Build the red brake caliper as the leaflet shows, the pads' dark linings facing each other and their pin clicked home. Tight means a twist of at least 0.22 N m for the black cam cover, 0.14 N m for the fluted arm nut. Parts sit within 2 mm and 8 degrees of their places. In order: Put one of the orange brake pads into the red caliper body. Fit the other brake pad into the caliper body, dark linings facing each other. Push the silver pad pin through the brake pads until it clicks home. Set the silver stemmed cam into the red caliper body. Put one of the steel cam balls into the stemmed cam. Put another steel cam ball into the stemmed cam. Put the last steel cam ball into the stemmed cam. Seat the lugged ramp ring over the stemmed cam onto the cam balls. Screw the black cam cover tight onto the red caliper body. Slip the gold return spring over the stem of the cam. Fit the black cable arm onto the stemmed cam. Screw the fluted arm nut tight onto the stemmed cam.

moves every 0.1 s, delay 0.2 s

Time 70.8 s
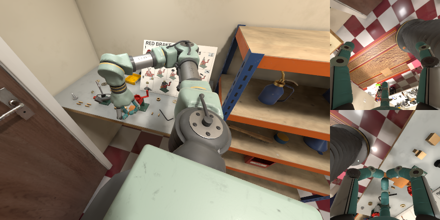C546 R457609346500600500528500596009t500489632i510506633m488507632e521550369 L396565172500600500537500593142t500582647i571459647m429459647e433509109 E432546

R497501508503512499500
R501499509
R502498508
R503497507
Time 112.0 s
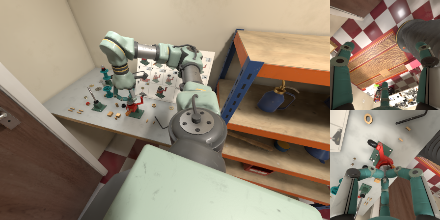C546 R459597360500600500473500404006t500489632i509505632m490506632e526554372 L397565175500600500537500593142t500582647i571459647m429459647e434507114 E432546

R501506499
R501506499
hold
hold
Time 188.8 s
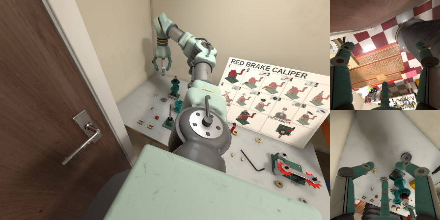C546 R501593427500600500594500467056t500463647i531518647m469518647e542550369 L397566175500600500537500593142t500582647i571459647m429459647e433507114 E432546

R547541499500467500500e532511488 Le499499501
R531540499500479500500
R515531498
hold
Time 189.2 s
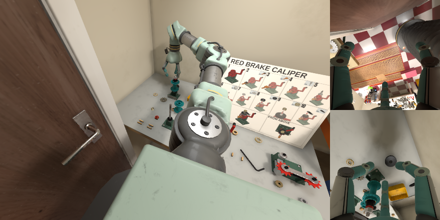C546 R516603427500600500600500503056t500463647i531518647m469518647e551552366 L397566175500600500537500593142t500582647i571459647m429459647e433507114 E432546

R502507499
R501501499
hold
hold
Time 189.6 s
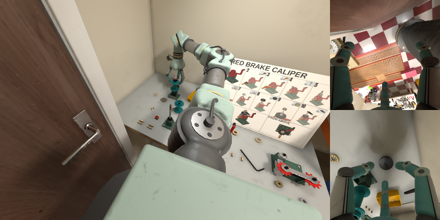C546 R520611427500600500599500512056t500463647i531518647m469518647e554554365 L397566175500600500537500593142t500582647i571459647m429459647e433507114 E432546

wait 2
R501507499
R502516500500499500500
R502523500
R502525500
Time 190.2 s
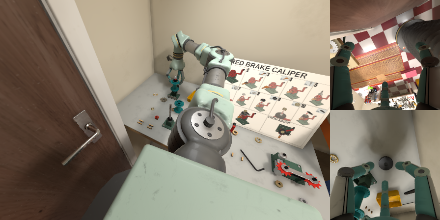C546 R520612427500600500599500512056t500463647i531518647m469518647e554555365 L397566175500600500537500593142t500582647i571459647m429459647e433507114 E432546

R501522500
R501518499
hold
R501504498
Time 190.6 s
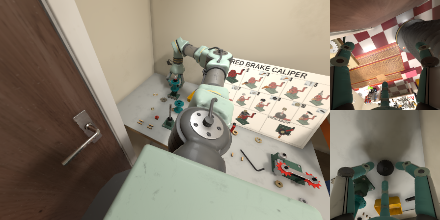C546 R521621427500600500599500513056t500463647i531518647m469518647e553555365 L397566175500600500537500593142t500582647i571459647m429459647e433507114 E432546

hold
hold
R501499499
Rm499500500
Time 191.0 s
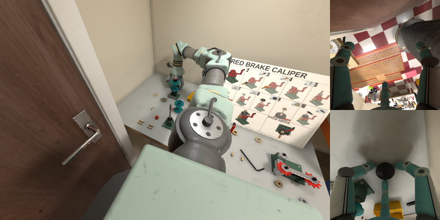C546 R521623427500600500599500513057t500463647i531518647m469518647e553555365 L397566175500600500537500593142t500582647i571459647m429459647e433507114 E432546

Rt500505500i496498500m504497500
hold
Rt500505500i496498500
Rt500505500i496498500m505498500
Rt500505500i496498500m505498500
Rt500505500i496498500m505498500
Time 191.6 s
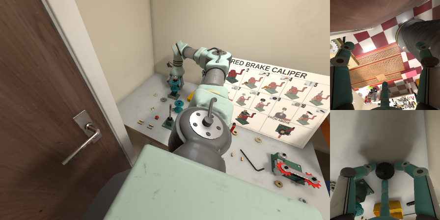C546 R521623427500600500599500513049t500468647i529516646m472516647e553555365 L397566175500600500537500593142t500582647i571459647m429459647e433507114 E432546

Rt500501500i499500500m501499500
Rt500505498i492496497m507496497
Rt500510496i486492495m514492494
Rt500513494i483490492m517490492
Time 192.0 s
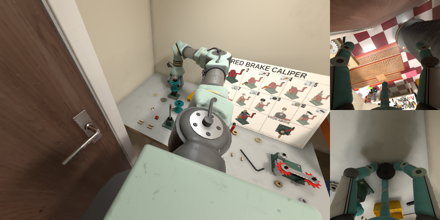C546 R521623427500600500599500513043t500472647i527515647m475515647e553555365 L397566175500600500537500593142t500582647i571459647m429459647e433507114 E432546

Rt500512495i483490493
Rm516492493
Ri484491494
Ri483490493m517493493
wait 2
R500491499
R500483499
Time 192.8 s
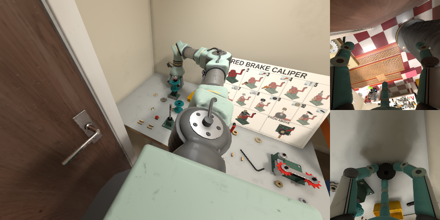C546 R521623427500600500599500513040t500474646i526515646m475513646e553555365 L397566175500600500537500593142t500582647i571459647m429459647e433507114 E432546

R500469498500499500500
R500458497500497500500
R498445495500493500500
R496436493500490500500
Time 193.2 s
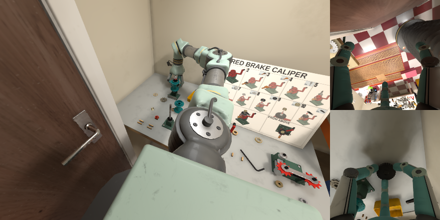C546 R521618427500600500599500513040t500474646i526515646m476514646e554555365 L397566175500600500537500593142t500582647i571459647m429459647e433507114 E432546

R491430487500488500500
R486430481500487500500i483491493m517494493
R478435472500486500500
R472444464500484500500
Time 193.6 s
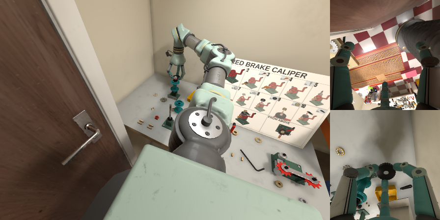C546 R519601426500600500598500522040t500474646i526515646m476514646e554553365 L397566175500600500537500593142t500582647i571459647m429459647e433507114 E432546

R464457455500483500500
R459469449500483500500e499490500 Le499500501
R456482445500483500500e498491500
R455490442499483499500
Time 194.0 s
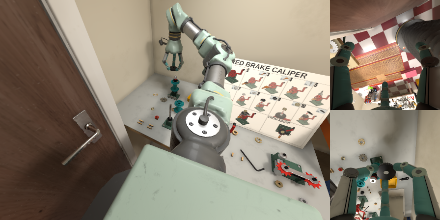C546 R510582414500600500592500539040t500474646i526515646m476514646e553549365 L397566175500600500537500593142t500582647i571459647m429459647e433507114 E432546

R453495440499482500500
R453497440499483500500
R453499441499484500500
R454499441500485500500i482492493
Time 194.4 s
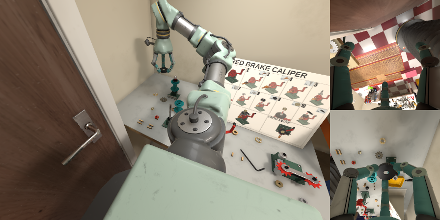C546 R496578397500600501583499556040t500474646i526515646m476514646e551548366 L397566175500600500537500593142t500582647i571459647m429459647e433507114 E432546

R454499442500486500500
R456500443500487501500e462507510
R460502449499489501500e464504509 Le499500500
R467504457499491501500e469502507
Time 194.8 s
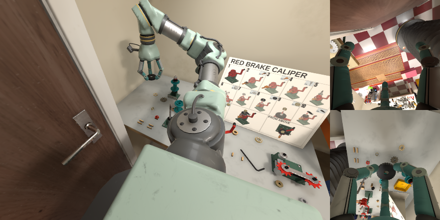C546 R481578379501600501573499569040t500474646i526515646m476514646e541550369 L397566175500600500537500593142t500582647i571459647m429459647e433507114 E432546

R478504471e478500504
R489502484
R497500494500499500500
R500499498
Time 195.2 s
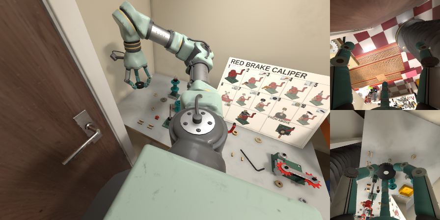C546 R471580367500600500566500575040t500475646i526515646m476514646e534551371 L397566175500600500537500593142t500582647i571459647m429459647e433507114 E432546

hold
hold
B497500497
B488501488
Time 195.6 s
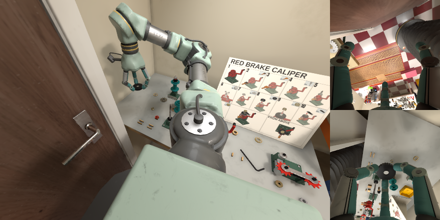C546 R470580366500600500565500576040t500475646i526515646m476514646e533551371 L397566175500600500537500593142t500582647i571459647m429459647e433507114 E432546

Rt500510496i482492493m518494493 B475502475
B461504462
B449506451
R506497497500500501500 B440507442
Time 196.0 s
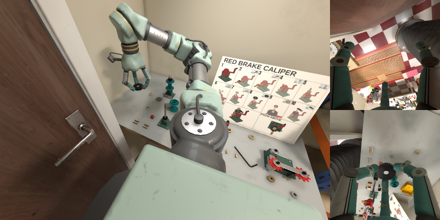C546 R471580365501600500565499576040t500475646i526515646m476514646e537551370 L399566175500600500537500593142t500582647i571459647m429459647e436508113 E432546

B435508436
B433508433
B433509434
B437508438
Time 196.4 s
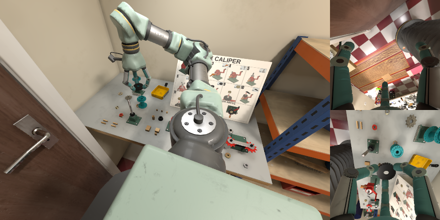C546 R470580365500600500565500576040t500475646i526515646m476515646e533551371 L398566175499600500537500593142t500582647i571459647m429459647e433508114 E432546

B444507445
B455505454
B466504466
B480502480
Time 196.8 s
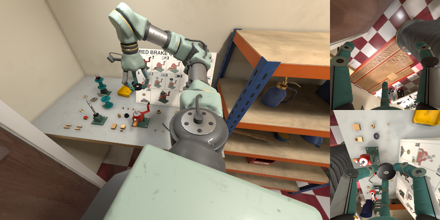C546 R469580366499600500565500576040t500475646i526515646m476515646e531551372 L397566175499600500537500593142t500582647i571459647m429459647e431507115 E432546

hold
hold
hold
hold
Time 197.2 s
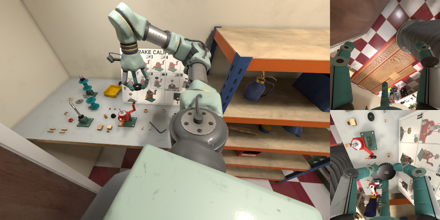C546 R469581365500600500565500576040t500475646i526515646m476515646e532551370 L397566174500600499537501593142t500582647i571459647m429459647e433508113 E432546

hold
Rt500509497i481493493
hold
hold
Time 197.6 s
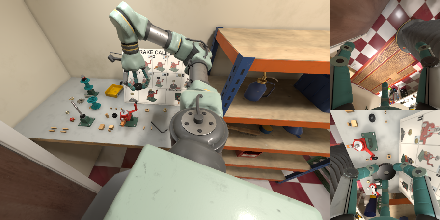C546 R470580365500600500565500576040t500475646i526515646m476515646e534551370 L398566174499600500537500593142t500582647i571459647m429459647e434508113 E432546

hold
R493498489500485500500
R487497482500469500500e484494502 Le497497504
R482499475500453500500 L502499499
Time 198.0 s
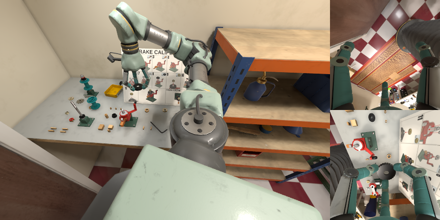C546 R470580365500600500564500577040t500475646i526516646m476515646e534551370 L398566174500600500537500593142t500582647i571459647m429459647e434508113 E432546

R479501472500445500500
R479504472500441500500
R479505472500439500500
R480506473500439500500
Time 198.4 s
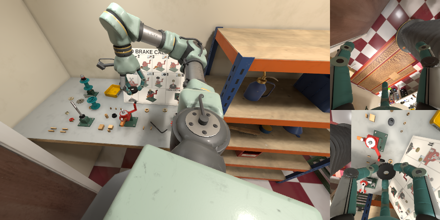C546 R464581357500600500515500599040t500474646i526516646m476515646e527549371 L398566174500600500537500593142t500582647i571459647m429459647e434508113 E432546

R480507473500439500500
R480511473500442500500 L501499498
R481516474500448500500
R486522480499463500500
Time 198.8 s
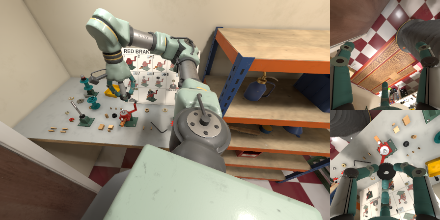C546 R457583349500600500452500587040t500475646i526516646m476515646e519548372 L398566174500600500537500593142t500582647i571459647m429459647e434508113 E432546

R493524488
R498519495
R501511498500498501500
hold
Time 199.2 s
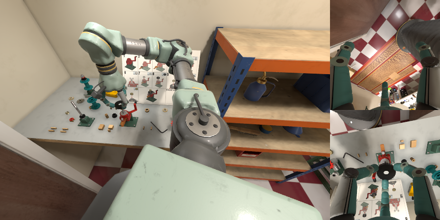C546 R454590344501600500427501568040t500475646i526516646m476515646e515549372 L398566174500600500537500593142t500582647i571459647m429459647e434508113 E432546

hold
hold
hold
hold
hold
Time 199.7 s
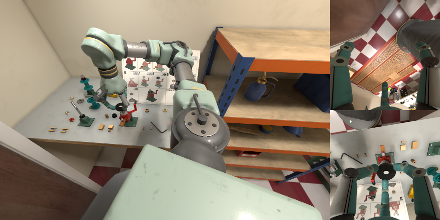C546 R454592344500600500426500567040t500475646i526516646m476515646e516551372 L398566174500600500537500593142t500582647i571459647m429459647e434508113 E432546

hold
R502501499
R503504499
R503507499
R503508499
R502509499i481492492m518495494
R502509498
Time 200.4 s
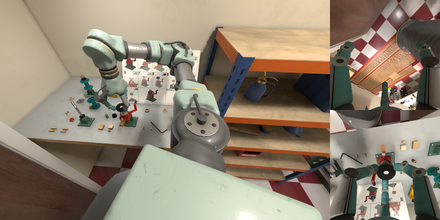C546 R454593345500600500426500567040t500475646i526516646m476515646e517552372 L398566174500600500537500593142t500582647i571459647m429459647e434508113 E432546

R501510498
R501509498
hold
hold
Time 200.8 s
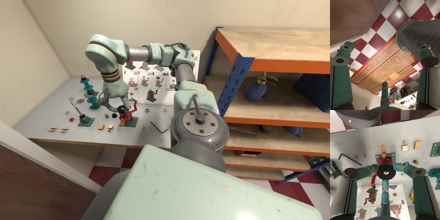C546 R455596344500600500426500567040t500475646i526516646m476515646e517553372 L398566174500600500537500593142t500582647i571459647m429459647e434508113 E432546

R501500499
hold
Rt501508498m518494493
hold
hold
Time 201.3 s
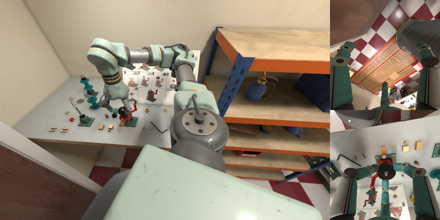C546 R455598345500600500426500567040t500475646i526516646m476515646e518553372 L398566174500600500537500593142t500582647i571459647m429459647e434508113 E432546

hold
R500502499
R500506499
R500508499
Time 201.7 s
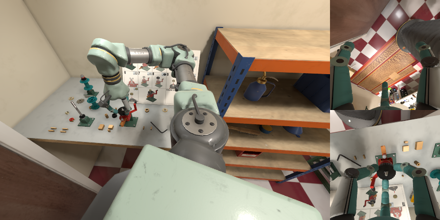C546 R455598345500600500426500567040t500475646i526516646m476515646e518553372 L398566174500600500537500593142t500582647i571459647m429459647e434508113 E432546

R501508499
R501505499
hold
hold
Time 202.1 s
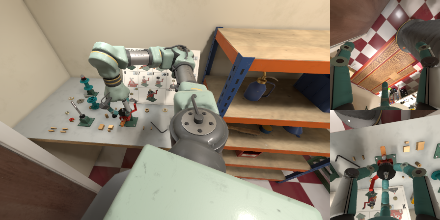C546 R455601345500600500426500567040t500474647i526516646m476516646e518554372 L398566174500600500537500593142t500582647i571459647m429459647e434508113 E432546

hold
R501499499t501509496i481492492m516492493
hold
R501499499500512500500i482493493m515492494
R501499498500533500500
R500499498500554500500t501508497i483493493m514493494
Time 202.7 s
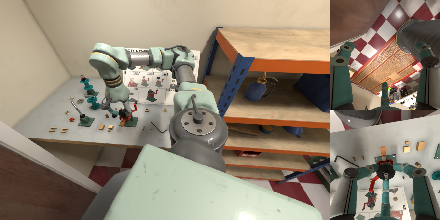C546 R455601345500600500427500568040t500474646i525516646m477516646e518555372 L398566174500600500537500593142t500582647i571459647m429459647e434508113 E432546

R500499498501567500500t501508497
R500499498500572500500m513493495
R500499498500574500500t501508497i484494494
R500499497500574500500t501509497i483493493m512492495
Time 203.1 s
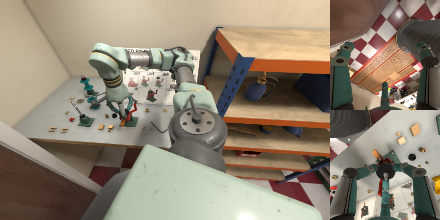C546 R454601344500600500480500598040t500473646i525515646m477516646e517556372 L398566174500600500537500593142t500582647i571459647m429459647e434508113 E432546

R499499498500575500500t501509497i484494494e493512499
R499499498500574500500
R499499498500574500500
R499499498501574500500
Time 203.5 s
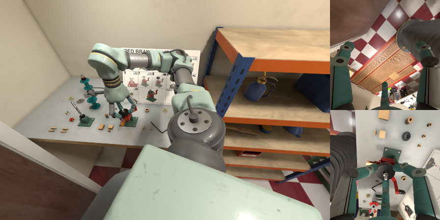C546 R454601344500600500548500588040t500473646i525516646m477516646e516558372 L398566174500600500537500593142t500582647i571459647m429459647e434508113 E432546

R499499499501574500500
R499498499501574500500t501509497i485493494m512491495e496507500
R499498499500574500500
R499498500500574500500e498501500
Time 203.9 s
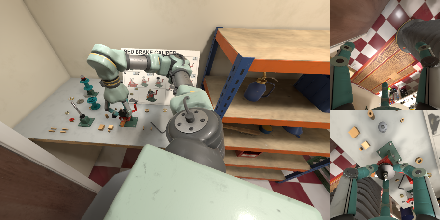C546 R454601344500600500596500527040t500473646i524516646m476516646e515562371 L398566174500600500537500593142t500582647i571459647m429459647e434508112 E432546

R499499500500574500500
R500498500501574500500e499499500
R500499500501575500500e499500500
R501498500501575501500
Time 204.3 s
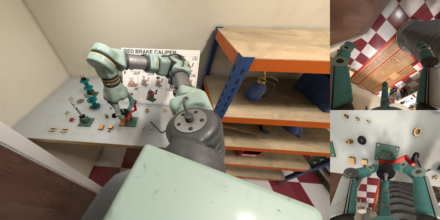C546 R453601345501600500587499450040t500474646i525516646m476516646e514563371 L398566174500600500537500593142t500582647i571459647m429459647e434508113 E432546

R501499500501574501500e501502500
R501499500501574501500e501502500
R501498500500574500500t501508497i486492494m512490494e500499500
R501498500500574500500
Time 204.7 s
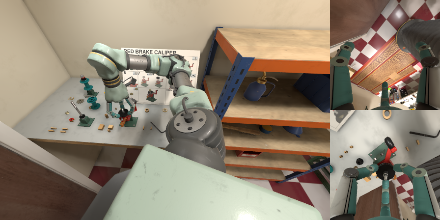C546 R454601345500600500525500403040t500474646i524516646m476516646e515563371 L398566174500600500537500593142t500582647i571459647m429459647e434508113 E432546

R501498500500574500500e500500500
R501499500501574500500
R502498500501574500500e500500500
R502498499501575501500
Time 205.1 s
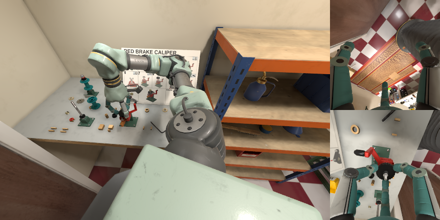C546 R454601345501600500448500415040t500473646i525516646m476515646e515564371 L398566174500600500537500593142t500582647i571459647m429459647e434508113 E432546

R502498499500575501500
R502498499500563501500
R501498499500541500500
hold
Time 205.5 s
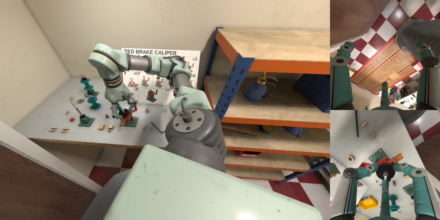C546 R454601345500600500401500486040t500473646i525515646m476515646e515566371 L398566174500600500537500593142t500582647i571459647m429459647e434508113 E432546

R501498500
hold
hold
Rt501507498i489494496m509493497
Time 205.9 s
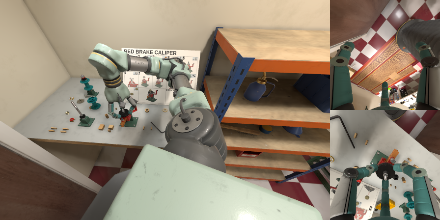C546 R455601345501600500400501504040t500473646i525515646m476515646e515567371 L398566174500600500537500593142t500582647i571459647m429459647e434508113 E432546

Rt500502499i496498499m503497499
Rt500499500i501500500m499500500
Rt500498500i502501500m498501500
Rt500497500i502501500m497502500
R501499499t500496500i502502500m496502500
Rt500494500i504502500m496502500
Rm497501500
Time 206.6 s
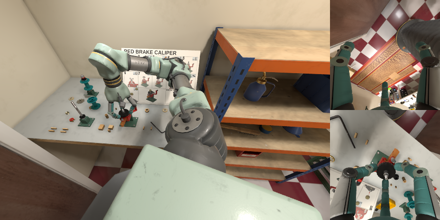C546 R455601345500600500400500504047t500470646i528517646m474517646e515566371 L398566174500600500537500593142t500582647i571459647m429459647e434508113 E432546

Ri501500500
hold
Rm499500500
R500496498
R499493497500497500500
R499491497500477500500
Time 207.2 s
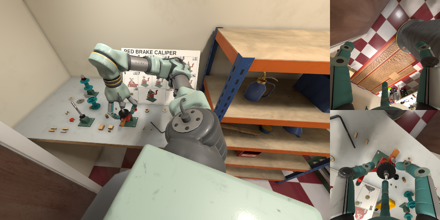C546 R455601345500600500400500503055t500465646i531518646m470518646e515566371 L398566174500600500537500593142t500582647i571459647m429459647e434508113 E432546

R500491498500454500500
R500493499500435500500
R501496499500426500500
R501498499500424500500
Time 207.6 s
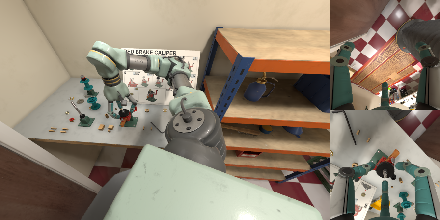C546 R454599345501600500403501477055t500465646i531518646m470518646e514563371 L398566174500600500537500593142t500582647i571459647m429459647e434508113 E432546

R500499499500423500500
R500499499500423500500
R500498499500422500500
R500498499500422500500
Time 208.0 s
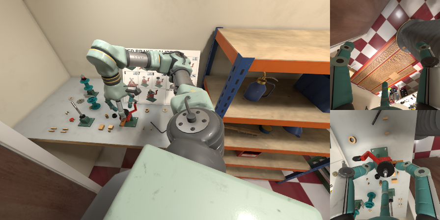C546 R454599345500600500450500413055t500465646i531518646m470518646e516559372 L398566174500600500537500593142t500582647i571459647m429459647e434508113 E432546

R500498498500422500500
R500499498500422500500
R500499498500422500500
R500499498500422500500
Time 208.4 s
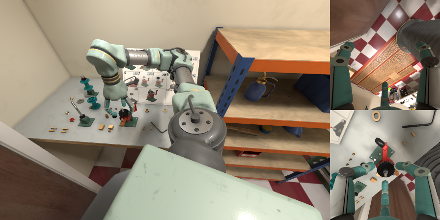C546 R454599345500600500531500405055t500465646i531518646m470518646e516556372 L398566174500600500537500593142t500582647i571459647m429459647e434508113 E432546

R501499498500422500500
R501499498500422500500
R501498498500423500500
R500498498500423500500
